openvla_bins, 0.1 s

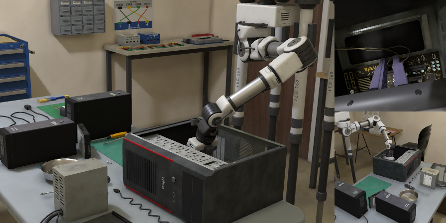R 99 194 1783, -25 82 52, 77 -16 62, 13. Base. Camera 731, 1 -96 -28

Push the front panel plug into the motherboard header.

128 126 127 128 128 128 16 128 128 128
